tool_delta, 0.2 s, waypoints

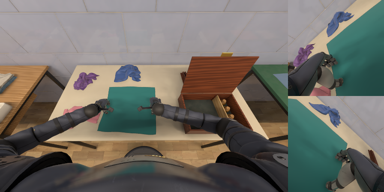R 60 692 345, 0 100 2, -4 -2 100, 80, tips 15 -3 123, 21 92 125, 4 92 126, -12 92 122, -27 90 109. L -274 691 332, 0 100 1, 3 1 -100, 52, tips 16 -18 125, 21 -83 126, 4 -87 125, -13 -88 122, -28 -90 109. Base. Head 0 57. Camera 707, 0 84 54, 100 0 0

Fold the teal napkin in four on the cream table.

R501500501500500500495t500504501i500500500m500500500r500500500l499503499 L500499502500500500528t499522499i500491499m500495500r500496500l500496499 B500500500 E503501
